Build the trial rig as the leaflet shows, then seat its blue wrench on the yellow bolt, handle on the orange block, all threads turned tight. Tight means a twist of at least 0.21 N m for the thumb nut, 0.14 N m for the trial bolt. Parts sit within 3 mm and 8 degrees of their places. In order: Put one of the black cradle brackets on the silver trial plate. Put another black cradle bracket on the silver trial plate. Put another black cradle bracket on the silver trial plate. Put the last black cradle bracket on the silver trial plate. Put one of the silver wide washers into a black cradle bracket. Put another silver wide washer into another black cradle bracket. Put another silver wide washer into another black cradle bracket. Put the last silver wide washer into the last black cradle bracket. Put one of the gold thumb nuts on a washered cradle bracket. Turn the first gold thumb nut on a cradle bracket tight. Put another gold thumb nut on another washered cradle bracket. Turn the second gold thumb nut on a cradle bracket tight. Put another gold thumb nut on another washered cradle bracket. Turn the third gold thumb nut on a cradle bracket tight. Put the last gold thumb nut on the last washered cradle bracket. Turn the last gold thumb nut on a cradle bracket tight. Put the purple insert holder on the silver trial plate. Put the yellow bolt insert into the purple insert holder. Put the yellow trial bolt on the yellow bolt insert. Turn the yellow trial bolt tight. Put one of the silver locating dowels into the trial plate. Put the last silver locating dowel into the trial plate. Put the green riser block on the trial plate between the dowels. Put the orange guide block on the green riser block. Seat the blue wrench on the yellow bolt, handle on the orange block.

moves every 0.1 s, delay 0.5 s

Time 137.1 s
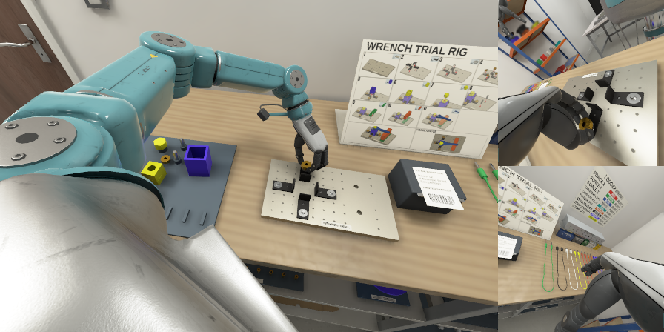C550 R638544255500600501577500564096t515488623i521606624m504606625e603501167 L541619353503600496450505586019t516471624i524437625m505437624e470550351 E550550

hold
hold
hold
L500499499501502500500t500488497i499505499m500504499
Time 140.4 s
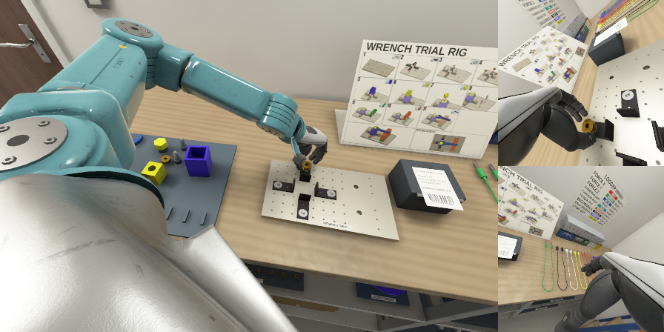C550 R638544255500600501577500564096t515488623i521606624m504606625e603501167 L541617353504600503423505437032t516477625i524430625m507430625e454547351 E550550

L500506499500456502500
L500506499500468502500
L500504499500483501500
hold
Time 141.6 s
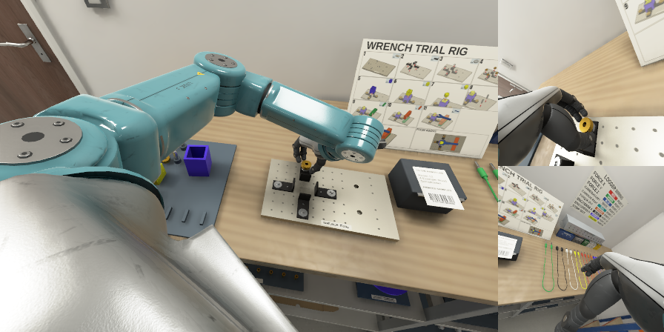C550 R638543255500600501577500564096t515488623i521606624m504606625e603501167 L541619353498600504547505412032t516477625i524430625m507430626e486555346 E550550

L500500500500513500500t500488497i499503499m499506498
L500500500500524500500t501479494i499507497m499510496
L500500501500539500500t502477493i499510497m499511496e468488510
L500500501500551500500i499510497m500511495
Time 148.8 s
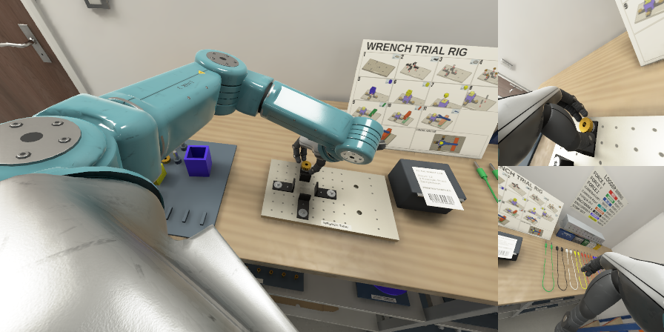C550 R638544255500600501577500564096t515488623i521606624m504606625e603501167 L541619353498600504546505411031t515476625i524431625m506430626e486555346 E550550

L500500500500513500500t503476491i498510496m499510495
L500500500500523500500t502478492
L499499501500536500500t502477492i498511497
L499499502500547500500t501477492m500510496e460485511
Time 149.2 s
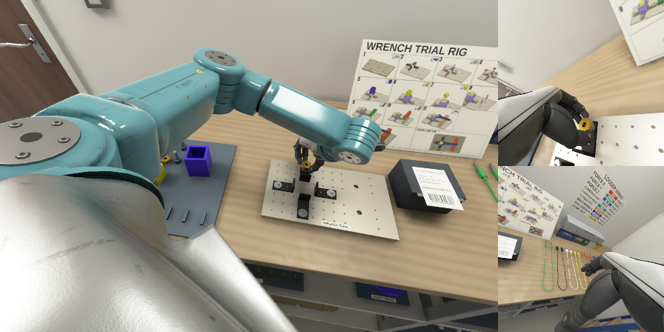C550 R638544255500600501577500564096t515488623i521606624m504606625e603501167 L541619353498600505542505409022t515473625i524435626m506436626e485554347 E550550

L500500502500553500500
L500500501500555500500i499511496
L500499501500554500500e451486502
L500500501499552500500t500478492i499510496m500509496
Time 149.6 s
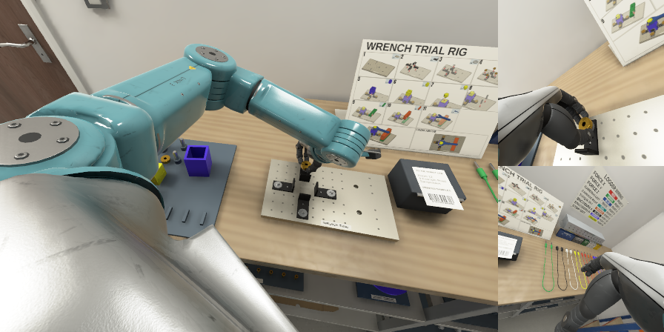C550 R638544255500600501577500564096t515488623i521606624m504606625e603501167 L541620353499600505510505401019t516470624i524436625m505436625e478552349 E550550

L500500501499547499500
L500500501499541499500e483486499
L500500500500534499500
L501500500500528500500t501477492i498511497m500510496
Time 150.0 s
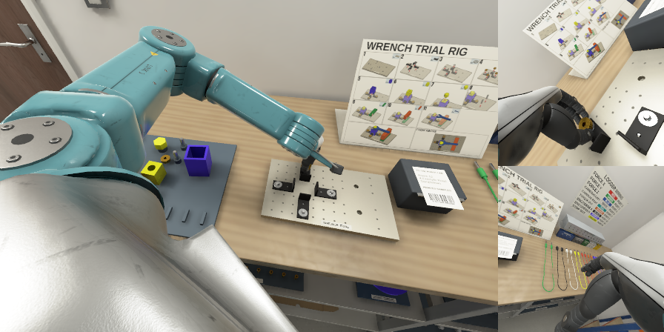C550 R638544255500600501577500564096t515488623i521606624m504606625e603501167 L541619353502600504437504422019t516471624i524436625m506437625e459546352 E550550

L501500500499523500500e504491501
L501499500500519500500e502499500
L501499500500516500500
L501500500500515500500
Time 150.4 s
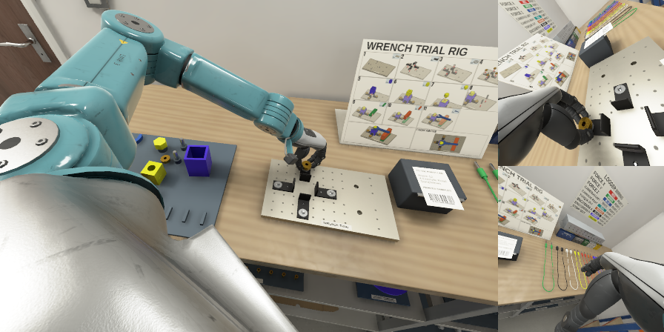C550 R638544255500600501577500564096t515488623i521606624m504606625e603501167 L541619353504600502404504473019t515470624i524436625m506436625e450540351 E550550

L501500500500516500500
L501500500500519500500
L501500500500524500500
L501500500500529500500t501478492i498510497m500509496
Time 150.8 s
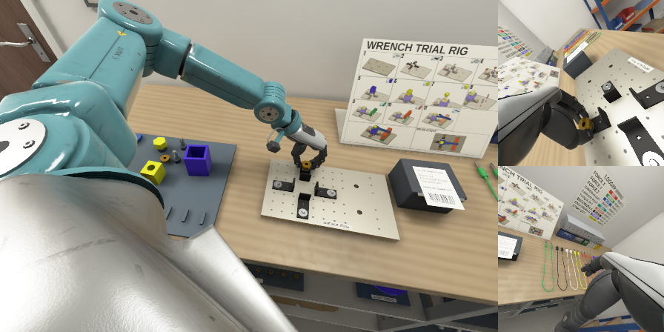C550 R638544255500600501577500564096t515488623i521606624m504606625e603501167 L541620353504600500400504501019t515470624i524436625m506436625e451539351 E550550

L501500500499536500500
L501499499499543500500
L501500499499549500500e544511498
L501500499500553500500
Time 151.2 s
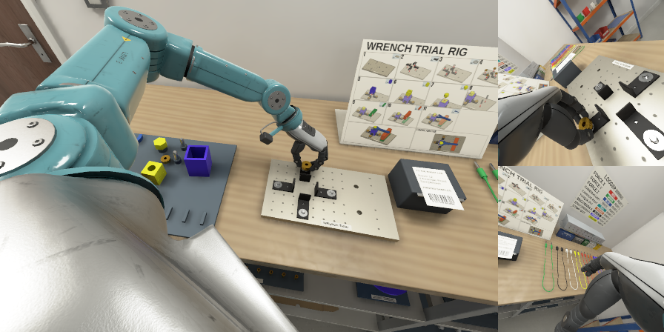C550 R638544255500600501577500564096t515488623i521606624m504606625e603501167 L541620353504600499404504529019t515470624i524436625m506436625e453542351 E550550

L501500499500555500500
L501500498500553501500
L500500498500544501500e553503483
L500499498500532501500
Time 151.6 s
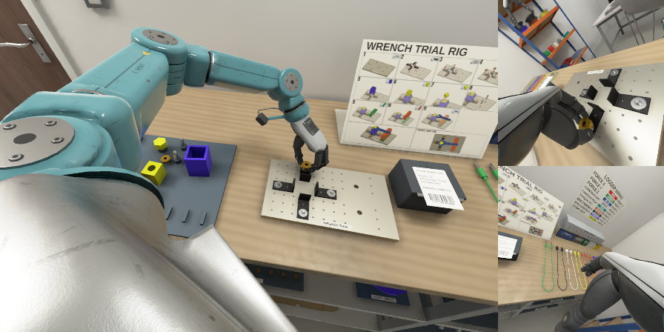C550 R638544255500600501577500564096t515488623i521606624m504606625e603501167 L541620353503600496437505578019t515470624i524436625m506436625e465549351 E550550

L500499498500518501500
hold
hold
hold
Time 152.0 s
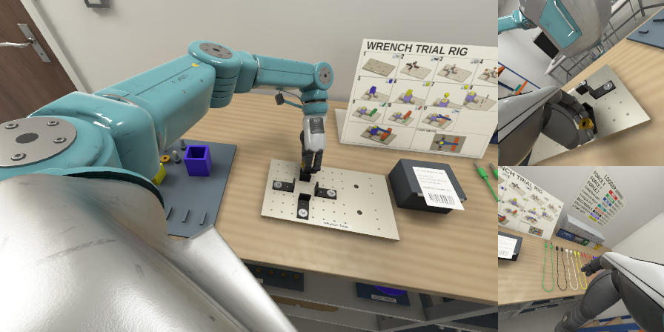C550 R638544255500600501577500564096t515488623i521606624m504606625e603501167 L541619353501600495505505600019t515470624i524436625m506436625e489552346 E550550

L500499498500502501500t500483495i499508498m500507498
L500499498500504501500t500494498i500503499m500502499
L500500498500504501500t500501500i500499500m500499500
L499499498500501501500t500501500m500499500
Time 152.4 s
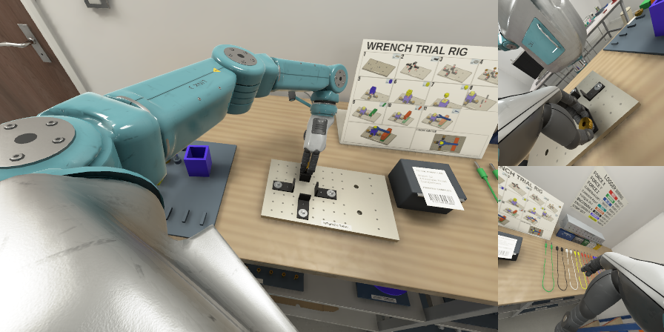C550 R638544255500600501577500564096t515488623i521606624m504606625e603501167 L541620353500600495520505598019t515470624i524436625m506436625e494552343 E550550

L499497499500490501500t499501500i499498500m500498500
L499495499500477501500t499501500i500497500m500497500
L498495500500463501500t499503500i500496500m500495500e455493517
L498495500500451501500t500502499m500497500e443490519
L498496500500446500500t500502499e436490515
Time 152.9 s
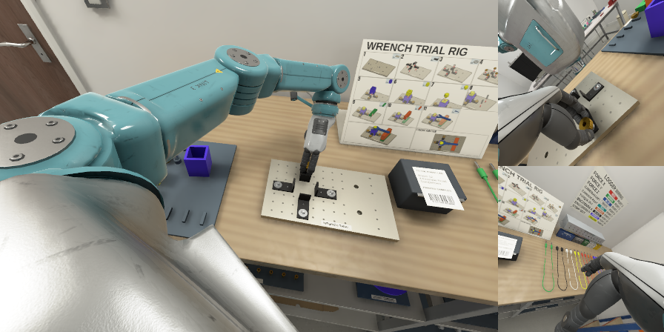C550 R638544255500600501577500564096t515488623i521606624m504606625e603501167 L541619353500600495524505597022t516473624i524435625m506436625e495552343 E550550

L499498500500445500500t500501500m500499500e437491508
L499499500499448500500
L499500499499453499500m500499500
L499500500500460499500e469485499
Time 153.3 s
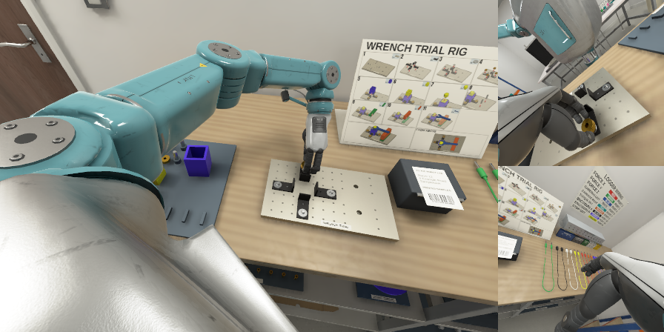C550 R638544255500600501577500564096t515488623i521606624m504606625e603501167 L541618353501600496484504599029t515476624i524431625m506432625e479549349 E550550

L499500500500466500500
L500500499500473500500
L500500499500478500500
L499500500500481500500
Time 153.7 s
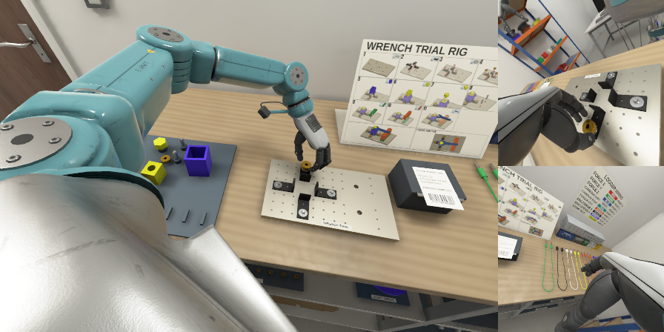C550 R638544255500600501577500564096t515488623i521606624m504606625e603501167 L541617353503600498420504559031t515477624i524430625m506431625e457546352 E550550

L499500500500483500500e494500499
L500500499500483500500
L500501500500482500500
L500500501500478500500m500499500
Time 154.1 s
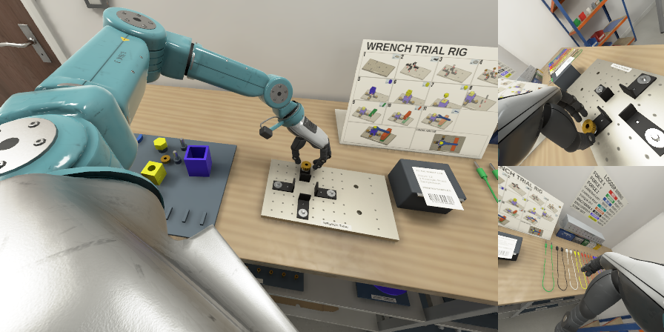C550 R638544255500600501577500564096t515488623i521606624m504606625e603501167 L541617353504600500402504517032t515477624i524430625m506430625e451539351 E550550

L500500501500473500500
L501500500500467499500
L501499500501461499500e513509502
L501499500501454500500
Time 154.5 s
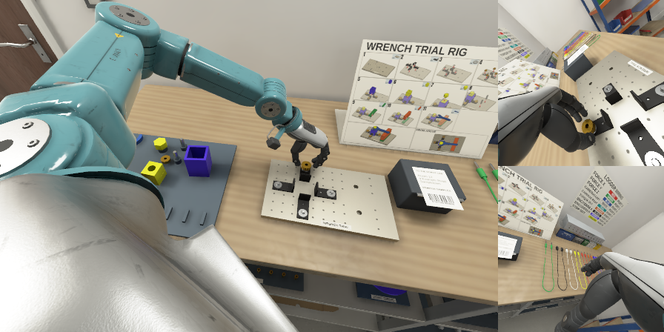C550 R638544255500600501577500564096t515488623i521606624m504606625e603501167 L541617353504600501400504491032t515477624i524430625m506430625e449540351 E550550

L502499500500449500500
L501500500500446500500
L500501500501445500500e554511496
L500503499500445501500e555508493
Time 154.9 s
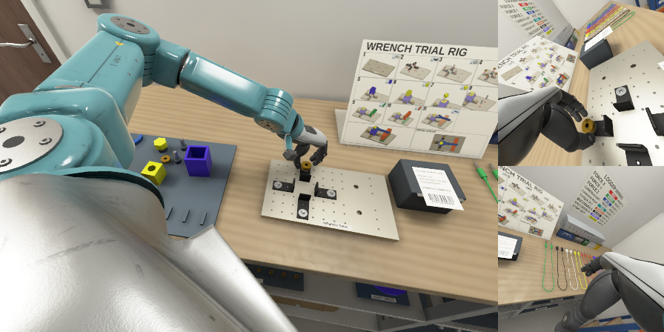C550 R638544255500600501577500564096t515488623i521606624m504606625e603501167 L541617353504600502413504451032t515477624i524430625m506429625e451544351 E550550

L501505499500447501500
L500506499500456501500
L499506499500468502500e527510490
L500504499500483501500
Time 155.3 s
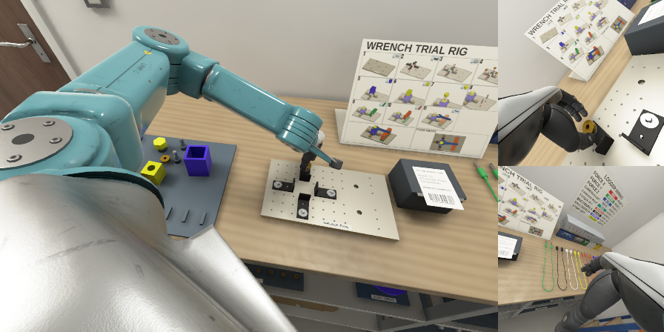C550 R638543255500600501577500564096t515488623i521606624m504606625e603501167 L541617353502600504469504405032t515477624i524430625m506429625e469549351 E550550

L500501499500494501500
hold
L500500500500500500500
hold
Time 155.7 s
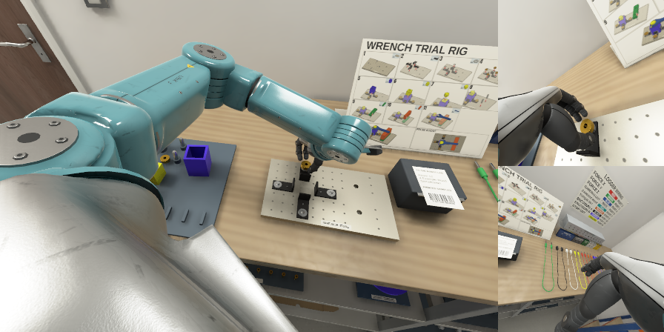C550 R638543255500600501577500564096t515488623i521606624m504606625e603501167 L541618353499600504538504408032t515477624i524430625m506429625e485554347 E550550

Lt500498500i500503500m500502500
L500500500500502500500t500495500i500505500m500504500
L500500501500503500500m500504500
L500500501500503500500t500496500i500505500m500504500
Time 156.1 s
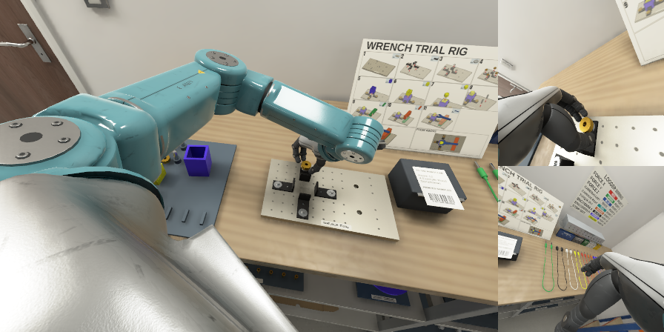C550 R638543255500600501577500564096t515488623i521606624m504606625e603501167 L541619353498600504547505412032t515477624i524430625m506429625e486554346 E550550

L501500500500504500500t500501500i500504500m500504500
L500500500500504500500i500501500m500504500
L500500500500505500500t501495499i499503499m500501500
L500500500500512500500t502484496i499507498m500504498
L500500500500523500500t502475493i498512496m500509496
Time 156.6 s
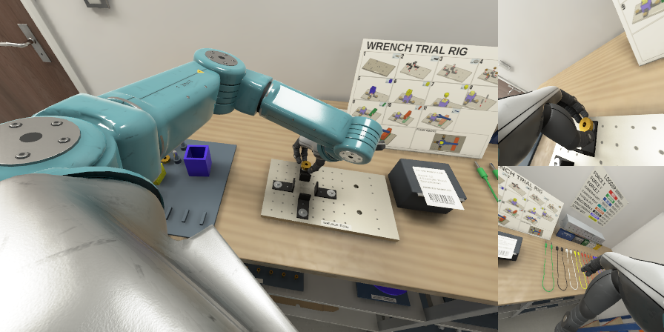C550 R638543255500600501577500564096t515488623i521606624m504606625e603501167 L541619353498600504544505410024t515473624i524435626m506434625e486554346 E550550

L500500500500537500500t502475491i498514495m500510495e472489509
L500500501500548500500i498514495m500511495
L500500501500553499500e452485509
L500500501500554499500t502476492
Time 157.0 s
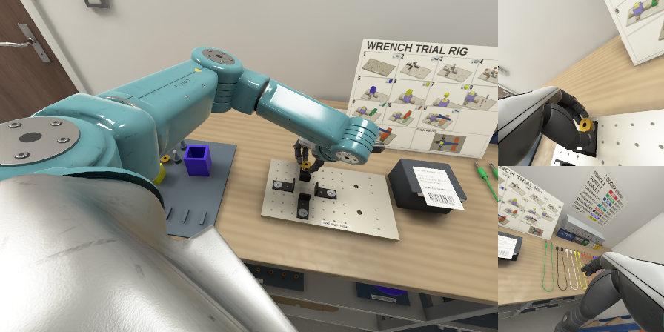C550 R638544255500600501577500564096t515488623i521606624m504606625e603501167 L541619353498600504534505406021t515472624i524436626m506436625e484554347 E550550

L500500501499553500500i498513496
L500500501500552500500e460487499
L500500501500547500500
L500500500499541500500
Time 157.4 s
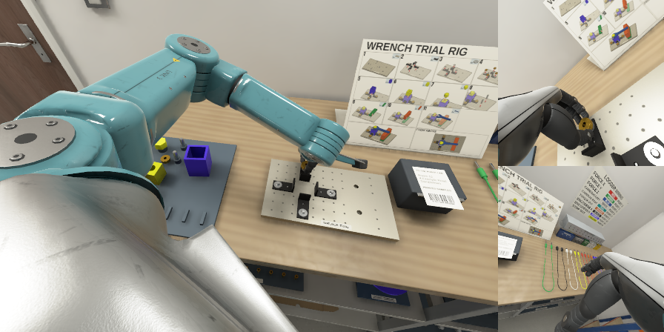C550 R638544255500600501577500564096t515488623i521606624m504606625e603501167 L541619353501600505471505404019t515471624i524437625m506437624e468549351 E550550

L500501500499534499500t502478492i498512496m499510496
L500501500499528499500t502478493m499509497
L500500500500523500500t502479493
L501500500500519500500e506495501
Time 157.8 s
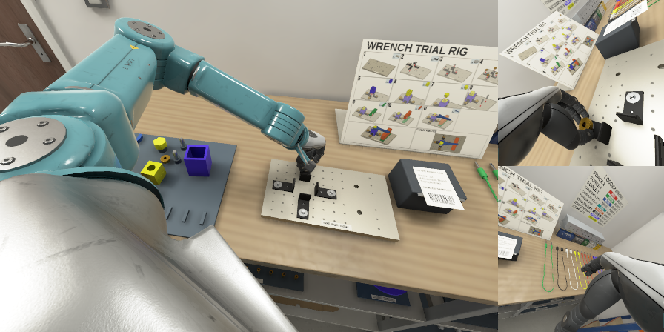C550 R638543255500600501577500564096t515488623i521606624m504606625e603501167 L541619353503600503414504449019t515471624i525437625m506437624e452543351 E550550

L501500500500516500500t501482495i498510497m500508497
L501500500500515500500t501485496i498508498m501506498
L501500500500516500500t501483495i498509497m500507497
L500500500500518500500t501485496i498508498m500505498
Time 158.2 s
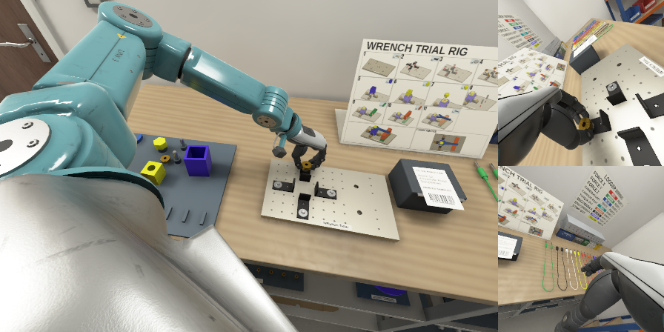C550 R638544255500600501577500564096t515488623i521606624m504606625e603501167 L541619353504600500401504490019t515471624i525437625m506437625e451538351 E550550

L500501500500523500500t501483495m500506498
L500501500500529500500t501485496m500505498
L500500500500537500500
L500500500500543500500t500484495i498509497m500506498
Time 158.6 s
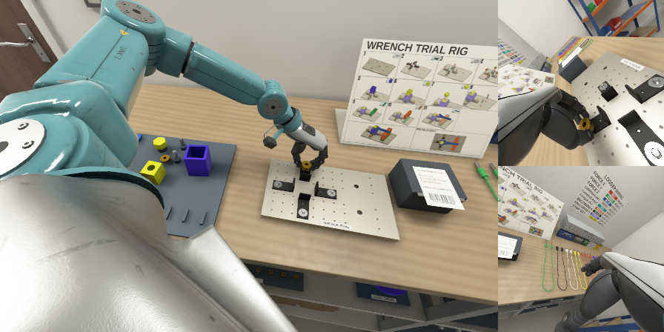C550 R638543255500600501577500564096t515488623i521606624m504606625e603501167 L541619353504600500401504513020t515472624i524437625m506437625e452539352 E550550

L501501500500548499500t501482495i498510497
L501501500500552499500t501481494m500507497e554509494
L501501499500555500500
L501501499500553501500
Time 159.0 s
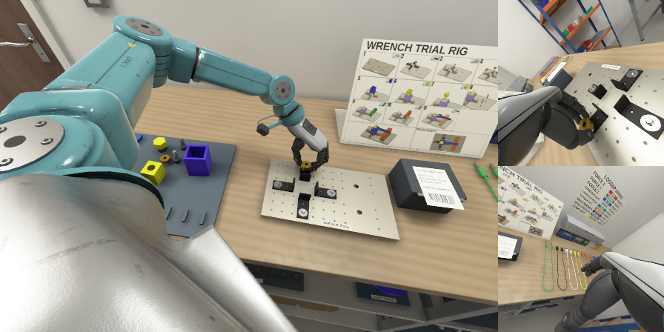C550 R638543255500600501577500564096t515488623i521606624m504606625e603501167 L541619353504600498415504552020t515471624i524437626m506437625e457545352 E550550

L501500499500544501500
L500500499501532501500
L500500499501518501500
hold
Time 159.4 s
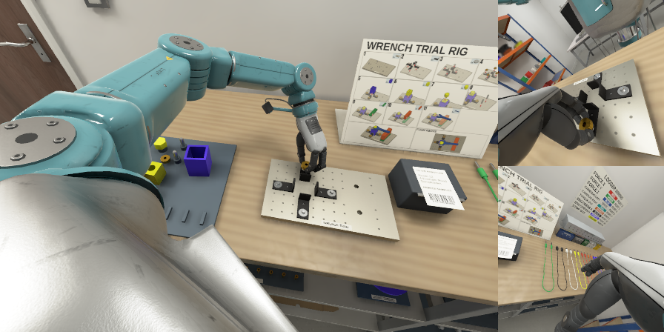C550 R638544255500600501577500564096t515488623i521606624m504606625e603501167 L541620353502600495472505596019t515471624i524437626m506437625e478551349 E550550

hold
hold
L500500499501501500500t500490498i499505499m500503499
L500500499501503500500t500501500i500501500m500501500
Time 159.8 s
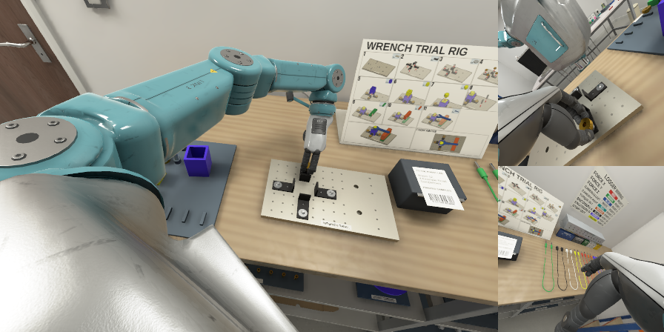C550 R638544255500600500577500564096t515488623i521606624m504606625e603501167 L541619353500600494520506598019t515472624i524437626m506437624e494553343 E550550

L500500499501503500500i500499500m500499500
Lt500501500i500498500m500498500
L500498501501490501500t499500500i500497500m500496500e490494506
L500496501501477501500t499501500i500497500m500495501
L499495501501463501500t499503500i500494500m500492501
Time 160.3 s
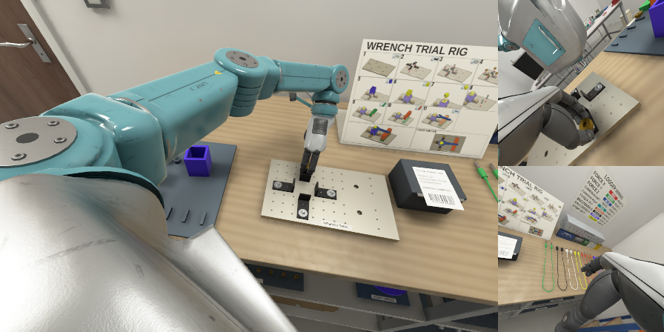C550 R638544255500600501577500564096t515488623i521606624m504606625e603501167 L541619353500600494522506597020t516473624i524437626m506437624e495553343 E550550

L499494501501452500500
L498496501501446500500t500502499m500497500e435489515
L499498501501445500500t500500499e438487509
L500499500500448499500t500499500
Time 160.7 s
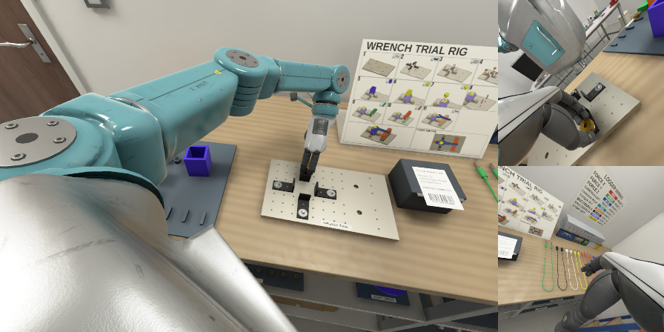C550 R638544255500600501577500564096t515488623i521606624m504606625e603501167 L541619353499600494514506599025t516475625i524435626m506436624e491551345 E550550

L499500500500452499500
L499500501500459499500e468486499
L500500500500466499500
L501500499500473499500i500501500
